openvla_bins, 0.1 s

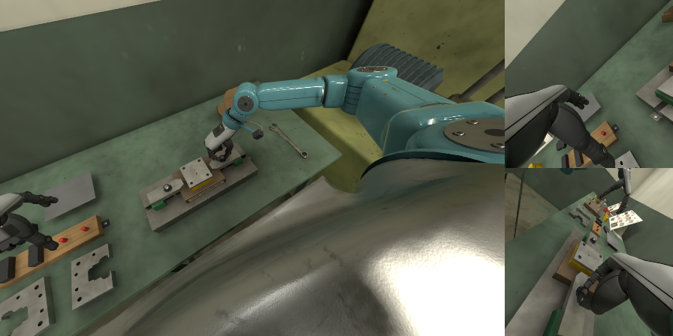R -106 -39 585, 1 51 86, -94 30 -17, 5, tips 15 33 123, 16 61 124, 7 45 63. L -458 122 381, 0 51 86, 55 72 -42, 96, tips 15 12 123, 21 -106 124, 4 -106 125. Base. Head -34 59. Camera 1441, 0 -51 -86

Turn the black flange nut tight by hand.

128 128 128 128 146 158 0 128 128 128 128 128 128 128 128 128 128 128 128 128 128 128 255 128 128 128 128 128 128 128 128 128 128 128 128 128 128
